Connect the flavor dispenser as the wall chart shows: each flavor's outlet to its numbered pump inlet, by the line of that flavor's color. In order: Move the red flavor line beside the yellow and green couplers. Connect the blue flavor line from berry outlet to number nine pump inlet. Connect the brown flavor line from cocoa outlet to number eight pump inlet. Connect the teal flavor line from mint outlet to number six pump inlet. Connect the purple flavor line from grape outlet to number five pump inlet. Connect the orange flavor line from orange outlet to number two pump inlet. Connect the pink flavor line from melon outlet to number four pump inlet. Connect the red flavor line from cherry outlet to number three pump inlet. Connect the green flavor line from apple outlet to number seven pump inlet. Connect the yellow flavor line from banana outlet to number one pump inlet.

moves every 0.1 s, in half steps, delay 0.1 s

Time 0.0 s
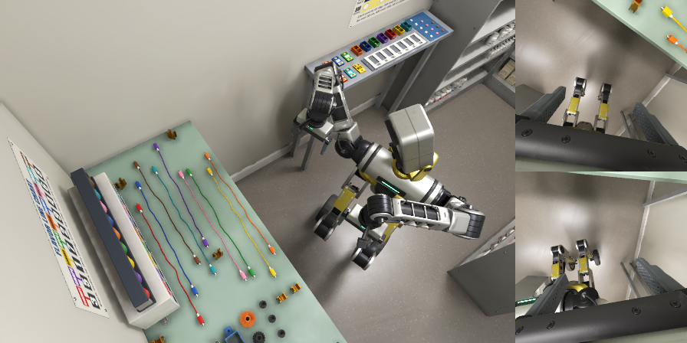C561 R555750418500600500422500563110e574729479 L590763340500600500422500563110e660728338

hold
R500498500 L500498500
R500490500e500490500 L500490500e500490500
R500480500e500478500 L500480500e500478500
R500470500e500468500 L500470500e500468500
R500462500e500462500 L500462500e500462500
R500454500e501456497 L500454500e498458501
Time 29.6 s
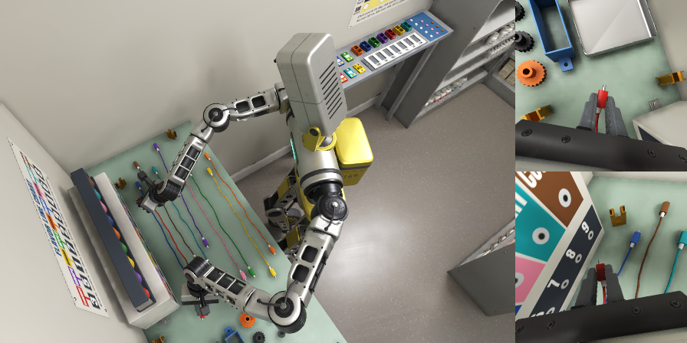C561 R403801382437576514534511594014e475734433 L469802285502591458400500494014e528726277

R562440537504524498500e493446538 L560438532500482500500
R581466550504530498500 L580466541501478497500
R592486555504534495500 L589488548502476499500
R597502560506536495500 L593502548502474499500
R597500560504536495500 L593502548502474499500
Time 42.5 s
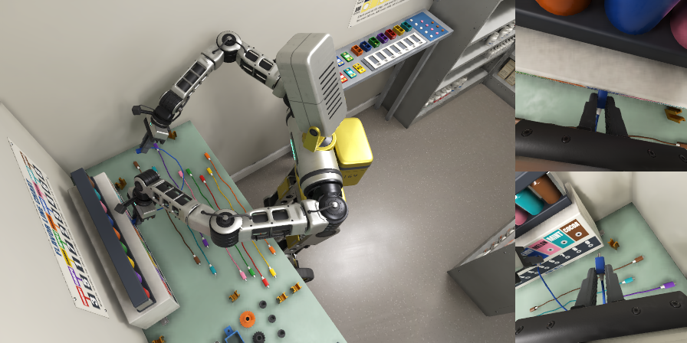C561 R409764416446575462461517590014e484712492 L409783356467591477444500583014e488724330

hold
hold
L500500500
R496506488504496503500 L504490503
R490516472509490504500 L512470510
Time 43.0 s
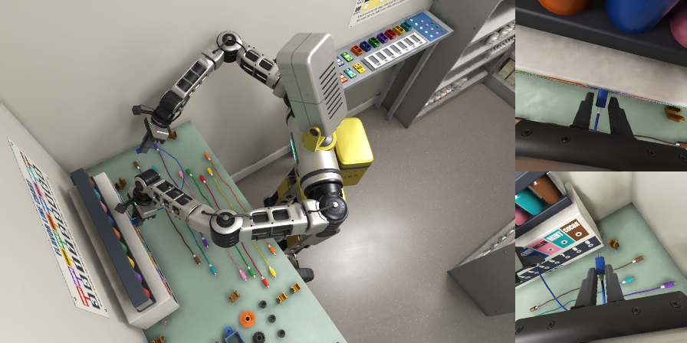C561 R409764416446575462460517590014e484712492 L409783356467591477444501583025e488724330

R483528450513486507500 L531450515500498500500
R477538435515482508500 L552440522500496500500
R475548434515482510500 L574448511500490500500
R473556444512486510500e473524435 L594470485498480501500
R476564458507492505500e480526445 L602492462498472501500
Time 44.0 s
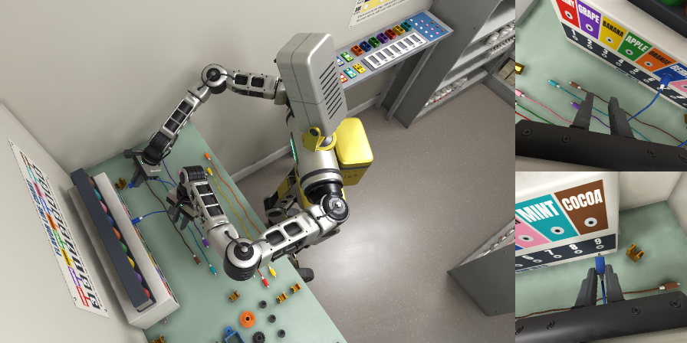C561 R398793395446576464444500583014e473726467 L450770347473589464420500560025e499712306

R479554486 L551502476497484499500
R477534487 L521502489499492498500
R483518489 L505502497
hold
hold
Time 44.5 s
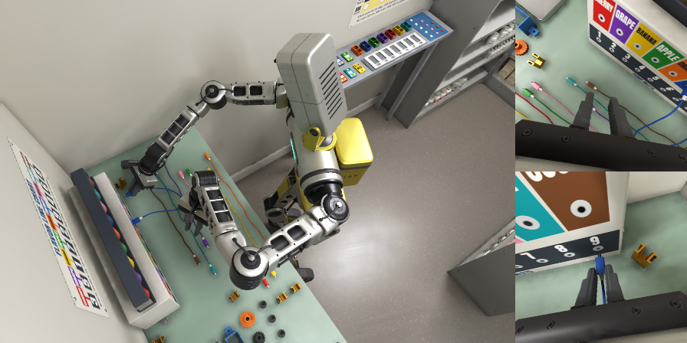C561 R393804392446576464444500583014e472736457 L458770343477589461414500552025e503710300

L500500500
R498500501
hold
hold
hold
R493498495
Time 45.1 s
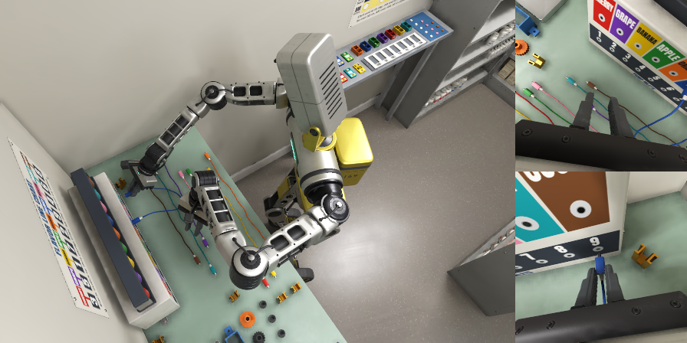C561 R393804392446576464445500583014e472736457 L458770343477589461414501552025e503710300

R484498490
R482500487502500499500
R483500489
R482498487
R479498486
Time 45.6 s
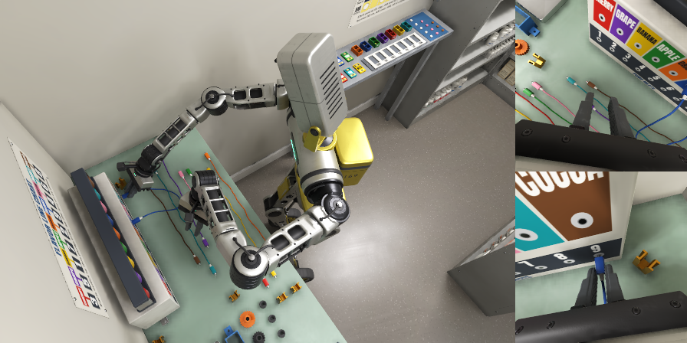C561 R390804390447577465445499583014e473738452 L459770343477589461414500552025e503710300

R481498485
hold
hold
hold
R495498494
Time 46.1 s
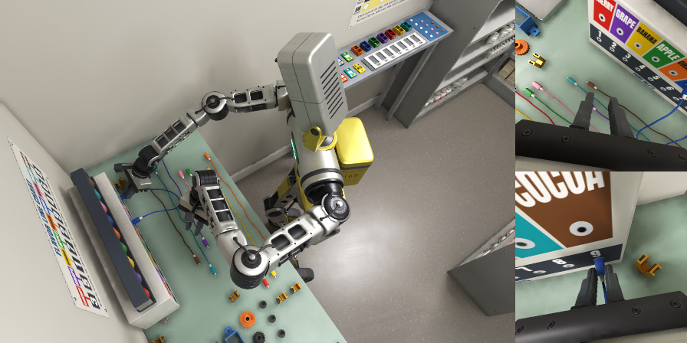C561 R388804389447578466445499583014e473740448 L459770343477589461414500552025e503710300

R496498497
R499500498
R503500501
hold
hold
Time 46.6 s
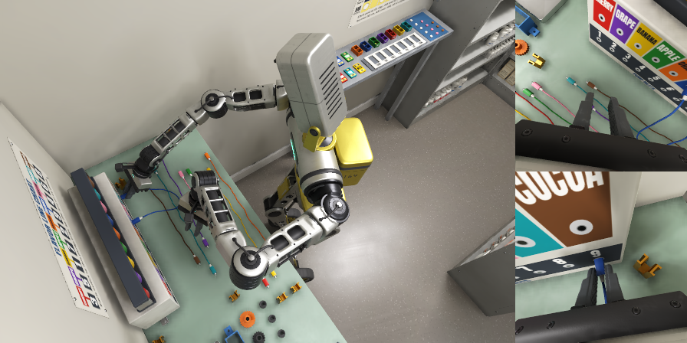C561 R388804389446576465445499583014e473739450 L458770343477589461414501552025e503710300

hold
R503500501500500500511
hold
hold
hold
R505490504 L499506498500494500500
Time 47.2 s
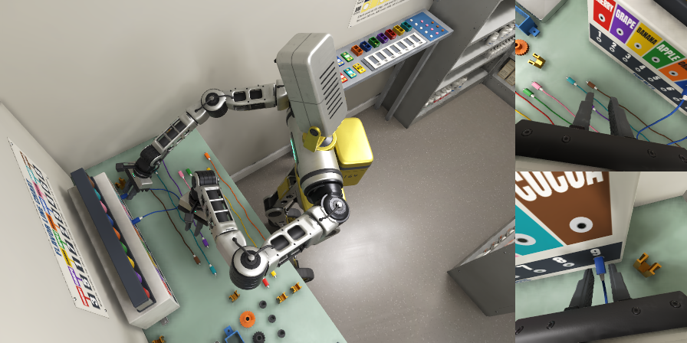C561 R389804390446576465445499583025e473739451 L458770343477589461414501552025e503710300

R517474511 L500514496500486500500
R532458522 L499524494500476500500
R548446531 L499532494500468500500
R559436539 L499536494502462499500
R563432543 L498536492503462501500
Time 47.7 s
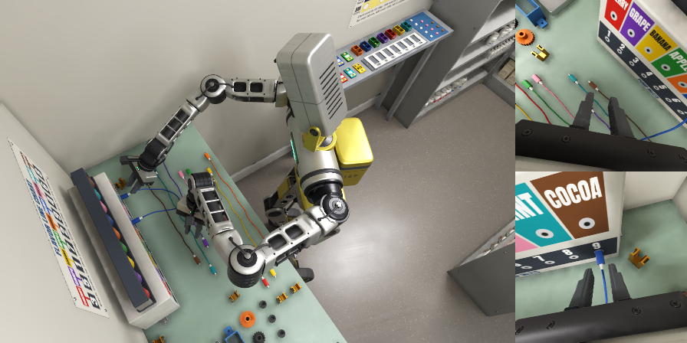C561 R395796394446576465445499583025e472729462 L458775341484589458407501537025e501713302

R555440545499506498500 L497536490501462502500
R538454546499518498500 L498536492500462500500
R516476544499528498503 L498536492502462499500
R496498536502534499500 L497536490502462499500
R481510528502538499500e495496482 L497536490501462502500
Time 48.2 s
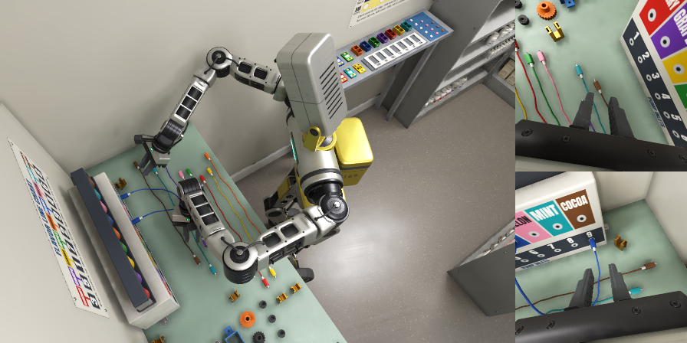C561 R407782406442576471455500589028e477717479 L458785339500590456400501501025e498720305

R477516526500538500500 L498536492501462502500
R477514526500536500500 L498538492501462502500
R478516527500536500500 L498536492501464502500
R477514526500536500503 L498536492502464499500
R479514525500536500500 L498536492502462499500
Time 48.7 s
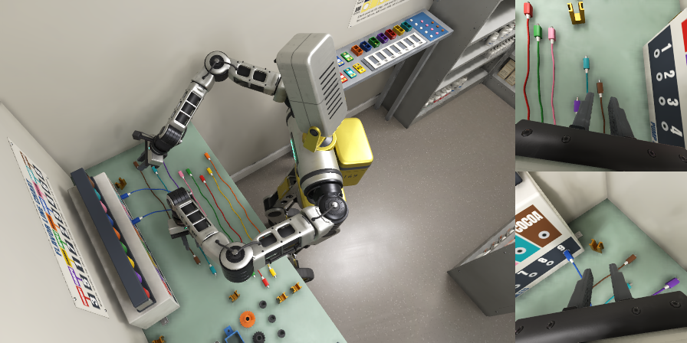C561 R401785413436576492488500599028e475719473 L457795337514590459406500466025e496727307

R479514525500536500500 L498532492501466502500
R477516526500536500500 L499524494501474502500
R479518525502536499500 L498516496500484500500
R480518526502538499500 L497508499500492500500
R481524528500538500503
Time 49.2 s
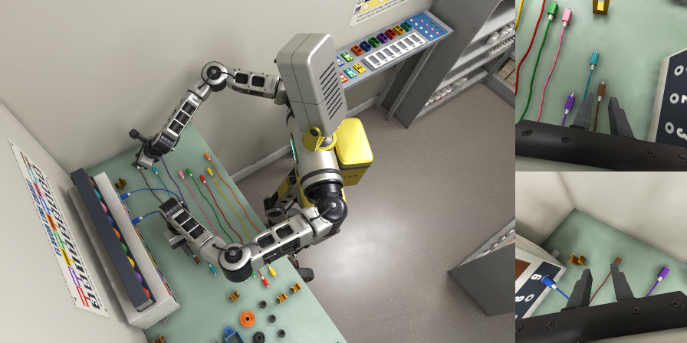C561 R395790420437577514522500598031e473723465 L457802335525590465419500442025e495732309

R484536526500536500500
R492544523500532500500
R498546517500524500500
R500536513500516500500
R501518506
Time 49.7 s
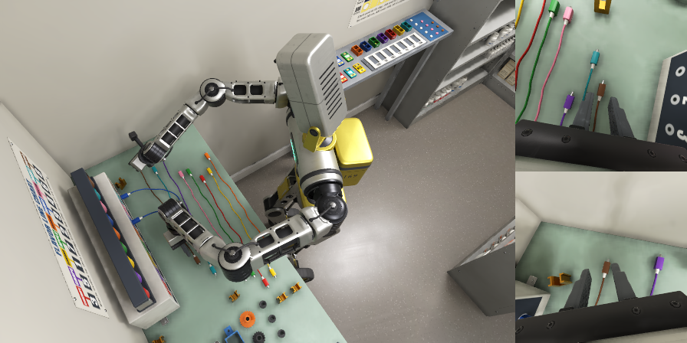C561 R392799427445577532550500586034e472731454 L456803335525591466419500441025e495732309

hold
hold
hold
R522488502499494498500 L504494500500510500500
R550474505497486495497 L508488503500520500500
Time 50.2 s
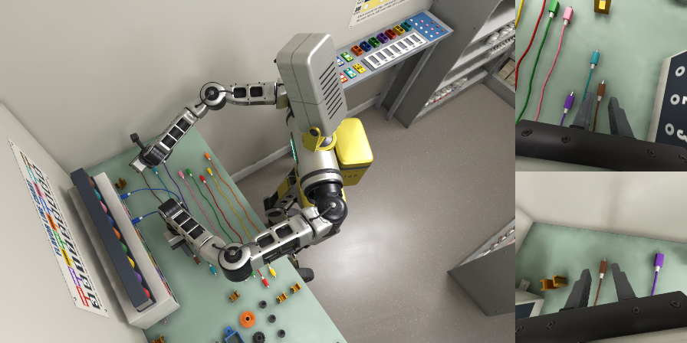C561 R393802427446577534552500585034e472733453 L457802335525591466419500442025e495732309

R574460511496480493500 L511480503501528502500
R587456511495476491500 L513478502501534502500
R593452510494476489500 L513478502500536500500
R596452511495476487500 L513476502500536500500
R596452511497474486500 L514476504502536499500
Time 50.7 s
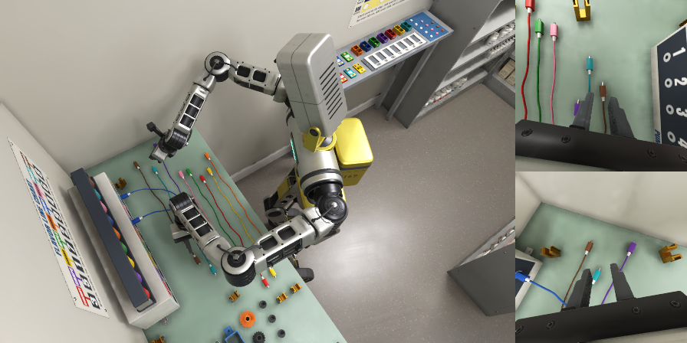C561 R411792429445581521536500593031e475720475 L459798336514591461407500464025e497728305

R598452510498474488497e538458568 L514476504502536499500
R598450510498474488500e542460564 L514478504500536500500
R598452510498474488497 L513476502500536500500
R596452511500474487500 L514476502500536500500e514474484
R596452511500474487500 L513476502500536500500e514476484
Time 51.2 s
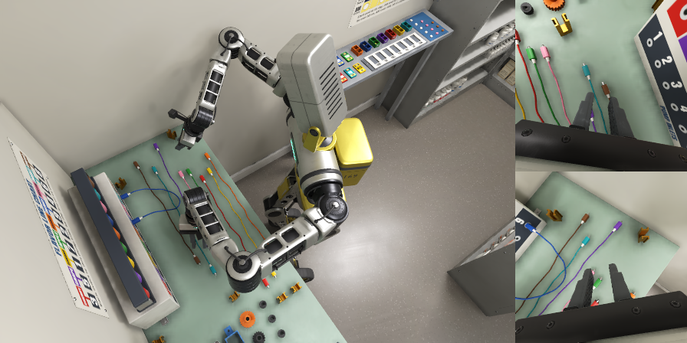C561 R437779432451587506513500599027e486710494 L463791337501591459400500498025e500723301

R598452510500474487500 L514478504502536499500e516480483
R595454509500474487500 L514478504502536499500e515486485
R579460508501478488500 L513476502500536500500
R558470508503484492500 L513476502502536499500
R531484504502492495500 L514478504502536499500
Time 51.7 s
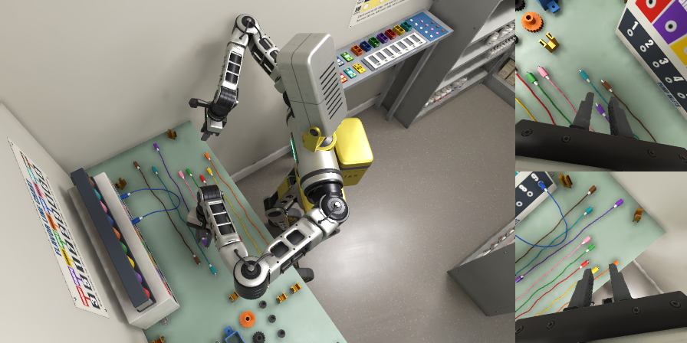C561 R463765435461592495489500599027e498706507 L467784338485591462406499535025e505718296

L514478504500534500500
L511476503499534498500
L511476503501536497500
L514478504502536499500
L514478504500536500500
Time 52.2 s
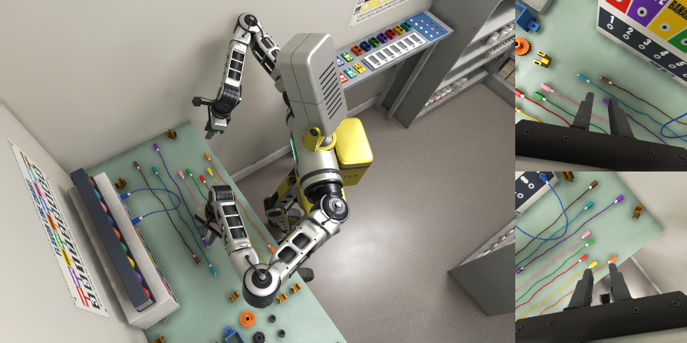C561 R465764435462593495487500599027e500705508 L470778339476592469421500561025e511715290

L514478504500536500500
L513476502502536499500
L514476502501536497500
L514478504501536497500
L512478505500536500500
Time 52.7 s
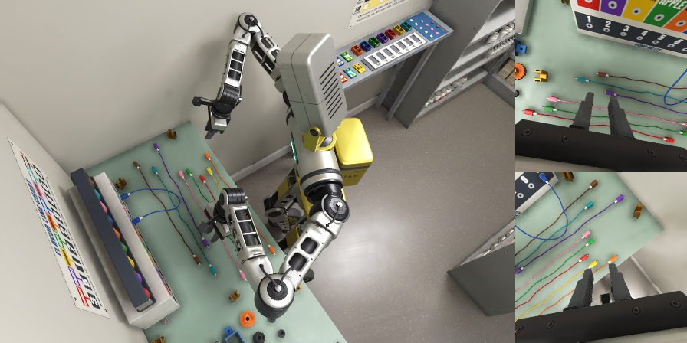C561 R465764435463593495487500599027e500705508 L474772340467592481450500586025e518713284

L513476502500536500500
L514476502500536500500e534492482
L513478502499534498500
L511484503501528497500
L506488503502520499500
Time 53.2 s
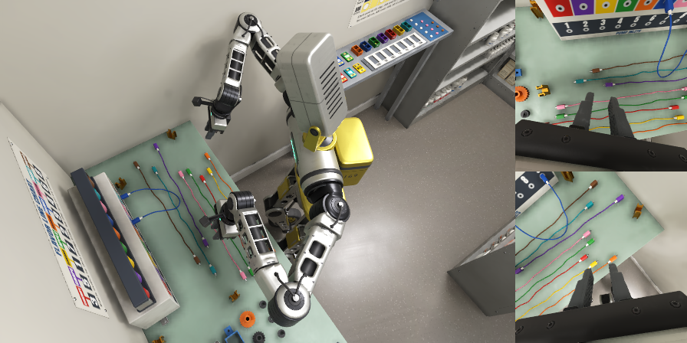C561 R465764435463593495487500599027e500705508 L477765341463593492480500598025e527712279

L503492501500510500500
L502496499500504500500
L500500500
hold
R496502500 L500502500500498500500
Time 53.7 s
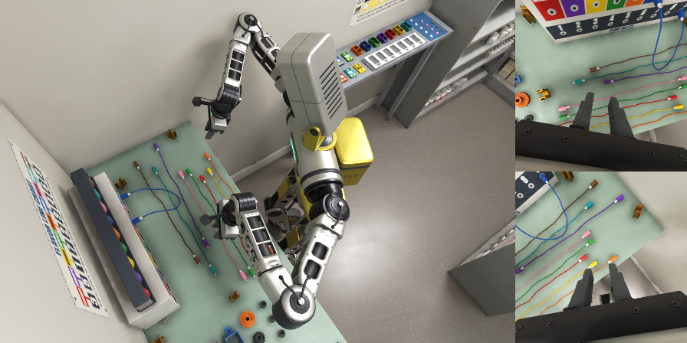C561 R465764435463593495487500599027e500705508 L478764341463593496487499599025e529712278

R473510496499506503500 L497506499500490500500
R446522492499514507500 L492510497500482500500
R420534490500522509500 L486516496498472501500
R404540489499526512503 L486518496498466501500
R398542490500526513500e453512450 L486520496500464500500
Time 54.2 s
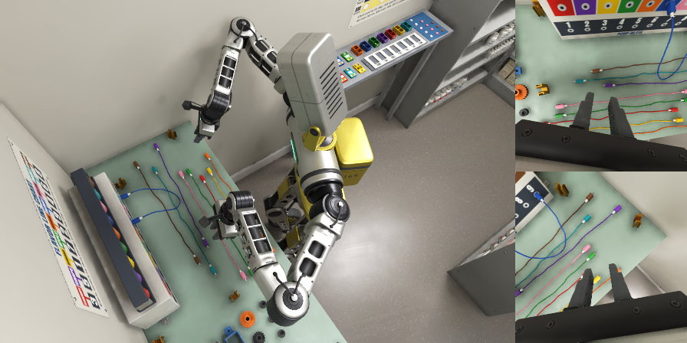C561 R452770433458591500499500600029e495706504 L476767340463592489472500596025e526712280

R397542489500526513500e454508443 L486520496500464500500
R397542489500526513500 L486520496499464503500
R397542489502526512500 L485518497499464503500e469498523
R399542488502526512500 L485520497500464500500e471496522
R398540486502526512503 L485520497500464500500
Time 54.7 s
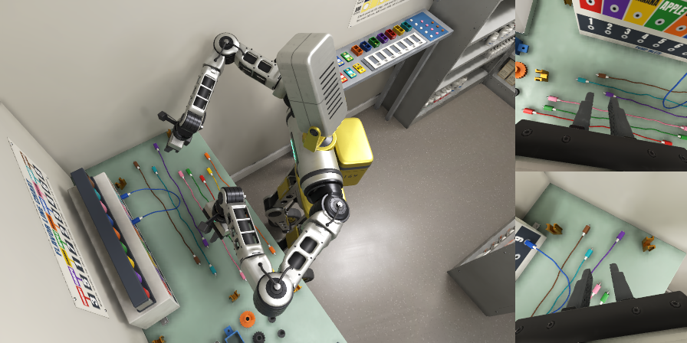C561 R424781430449585512523500597030e482711488 L472772339468592477441500581025e518712285

R399542488504526512500 L486520496500464500500
R401544489505526513500 L486518496500464500500
R411550490505524513500 L486520496500464500500
R426554492504522512500 L486520496498464501500
R445554495502518508500 L487520498498464501500
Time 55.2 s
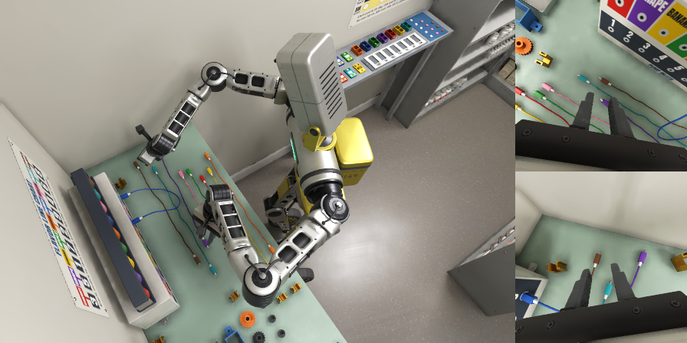C561 R401792428446580527544500590033e473722466 L469777338477592468419500559025e510713291

R464548496503514505500 L487518498498464501500
R483530498 L486518496500464500500
R494510497 L485520497500464500500
R498500501499500503500 L486520496498464501500
L487520498498464501500
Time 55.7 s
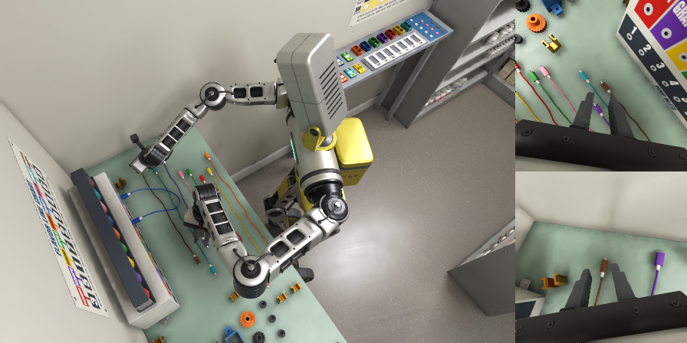C561 R392802426446577534553500585033e472732453 L465783337491592461403501525025e504717296

L485520497500464500500
L485520497500464500500
L486518496498464501500
L486518496498464501500
L486520496500464500500
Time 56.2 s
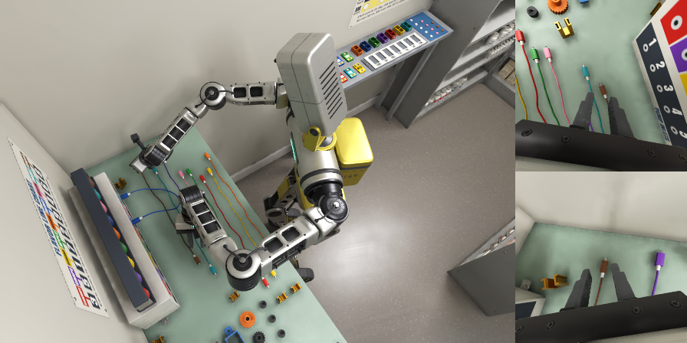C561 R392802427445576534553500585033e472732453 L461788336504591459400500491025e500721301

L486524496500464500500
L486526496498464501500
L487530498498464501500
L489536497500464500500
L490542498500466500500
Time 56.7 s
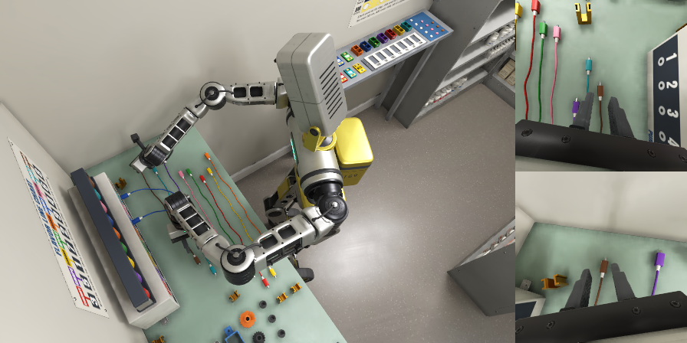C561 R392802427445576534553500585033e472732453 L458794335517591461408500461025e497726306

L493538499500472500500
L496528500500480500500
L497514499500488500500
hold
hold
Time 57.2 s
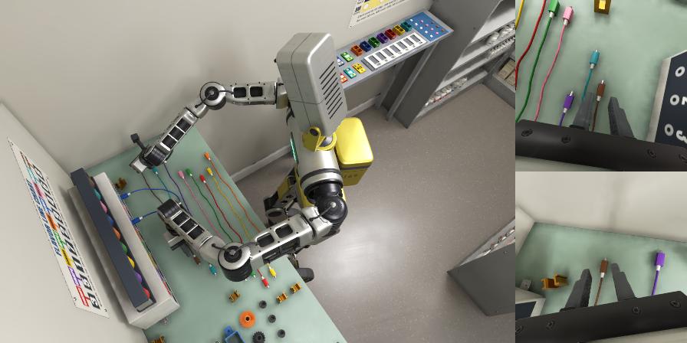C561 R392802427445576534553500585033e472732453 L456802335526591466420501440025e495732309

L500500500
L500500500501502502500
L500500500499506503500
R499500498502500499500 L500500500498512501500e500488500
L503500501500514500500
L503498501500512500500
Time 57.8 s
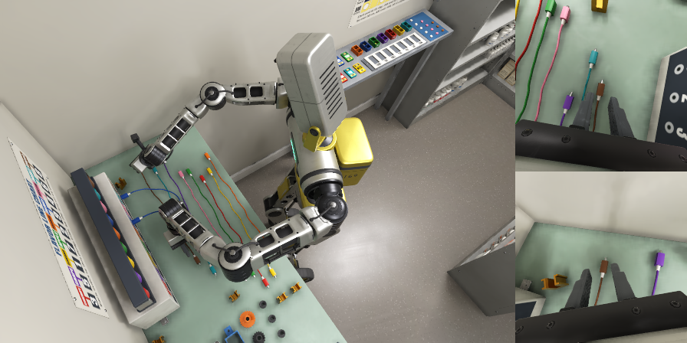C561 R392802427445576534553500585033e472732453 L456803335524591465418500443025e495731309

hold
hold
hold
R524488503498494496500 L503494501500510500500
R551474507497486495500 L507488501501520502500
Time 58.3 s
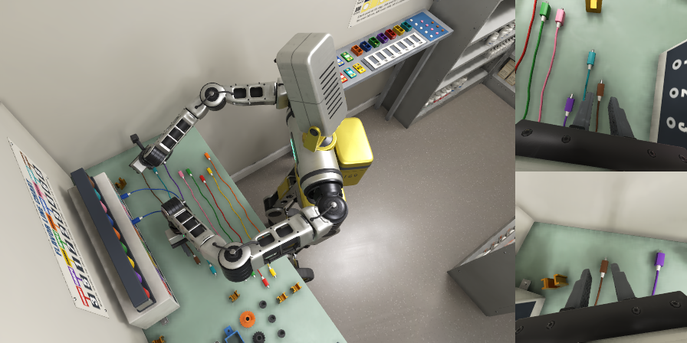C561 R392802427445576534553499585033e472733452 L457802335521591464414500449025e495730309

R574460511495480494500 L513480502501528502500
R587456511494476489497 L514476504500534500500
R593452510495476487500 L514476504500538500500
R596452511495476487500 L514474504502538499500
R596452511496474488500 L515474503502536499500
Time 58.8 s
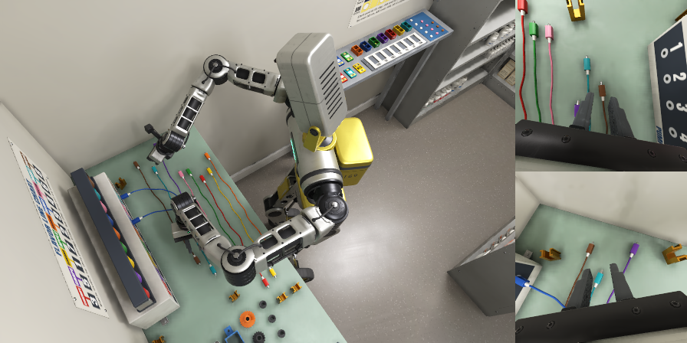C561 R411792429446582521536500593030e475719474 L459797336510591460404499474025e498726305

R596452511496474488500 L514474504500536500500
R596452511498474488500 L514476504500538500500
R599452511500474487497e545466560 L514476504502536499500
R599450511500474487500e548468556 L514476504502536499500
R597450512500474487500e548476554 L514474504500536500500
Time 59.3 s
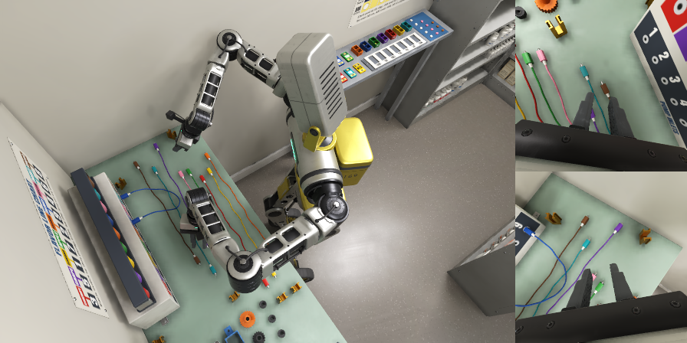C561 R437779432451587506513500599027e486710494 L463791337496591460400499508025e501721300

R596452511500474487500e549482551 L515476503500536500500
R593454510500476487500 L514476502502538499500
R579462508501480488500 L514476502502538499500
R557472506502484490500 L514474504500536500500
R531486504502490495500 L514476504499536498500
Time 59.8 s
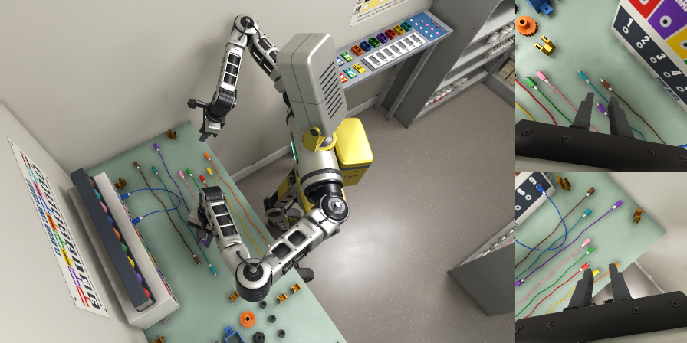C561 R461766435461592496491501600027e498705507 L467784338483592465409499542025e507716294

L514476504501536497500
R503500501 L514476504502536499500
L514476504500538500500
L514476504500538500500
L513474502501536497500
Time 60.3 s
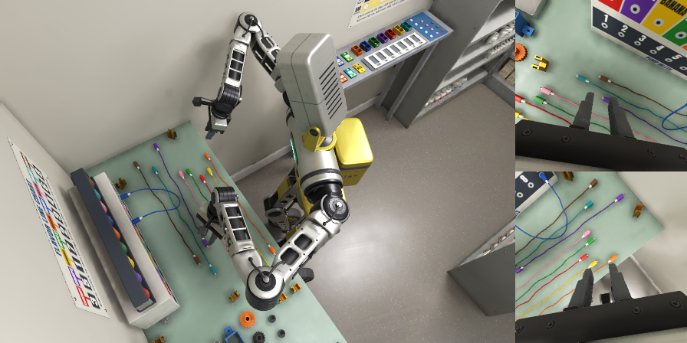C561 R466764435463593495487500599027e500705508 L471777339472592473429499571025e513713288

L513476502501536497500e530486480
L515476503500536500500
R500500500 L515476503500536500500
L514476504501536497500
L514476504501538497500
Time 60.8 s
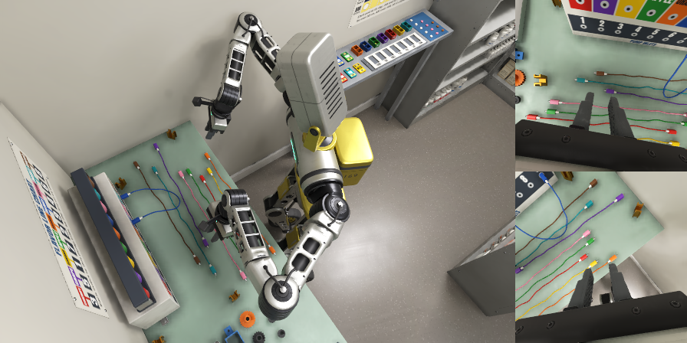C561 R466764435463593495487500599027e500705508 L475770340465592484457500590025e522711283

L514476504500536500500
L511480503500530500500
L508486503500522500500
hold
hold
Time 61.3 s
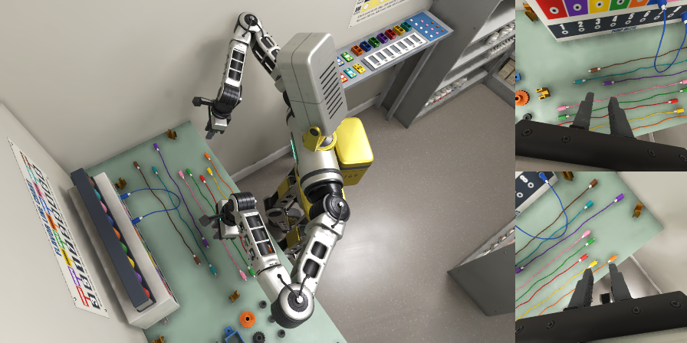C561 R466764435463593495487500599027e500705508 L478765341463593495486500599025e529711278

L500500500499500498500
hold
L500500500500500500500
R496502500500502500500 L500500500500498500500
R473510496499508503500 L496504497500490500500
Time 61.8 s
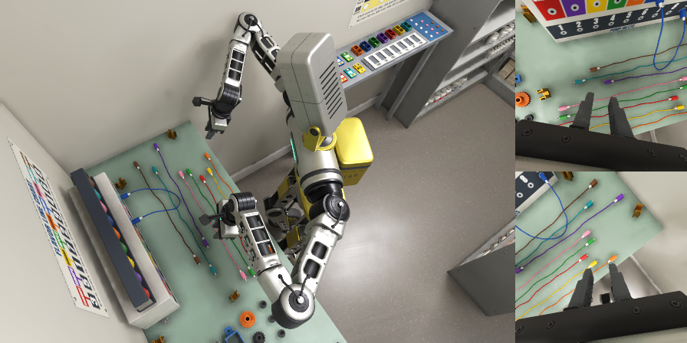C561 R466764435463593495487500599027e500705508 L478764341463593495487500599025e529711278

R444522493499514507500 L492510497500482500500
R418534491500520509500 L487516498500474500500
R404540489499524512503e455506453 L486518496501466502500
R399542488500526513500e452506446 L486520496501464502500e473494521
R397540489500526513500 L486520496498464501500
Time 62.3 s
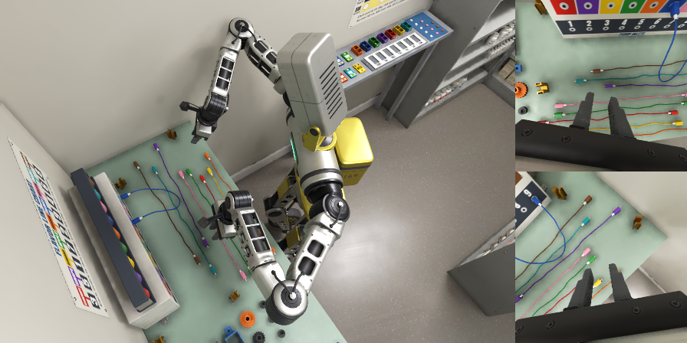C561 R452770434458591500499500600027e492706501 L476767340464593490472500596025e524711281

R397540489502526512500 L485518497498464501500
R397542489502526512500 L485520497501464502500
R396542487502526512500 L486520496501464502500
R398540486503526514503 L488520495500464500500
R399540488503526514500 L486518496498464501500
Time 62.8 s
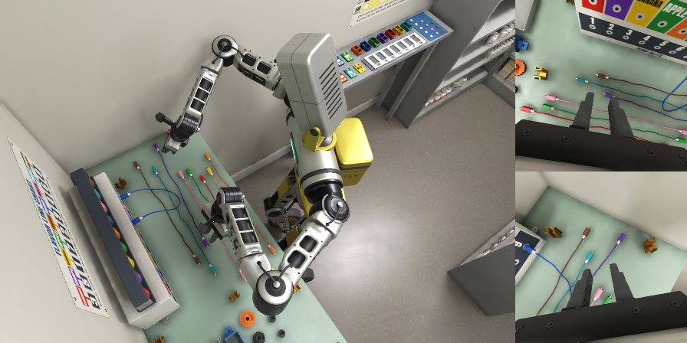C561 R425781431450586512523500597030e480712484 L472772339469592478441499581025e516711286

R401542489504526512500 L486520496498464501500
R411550490504524512500 L486520496500464500500
R425556490504522512500 L486520496500464500500
R444554493503518510500 L486518496498464501500
R463548494504514507500 L485518497498464501500
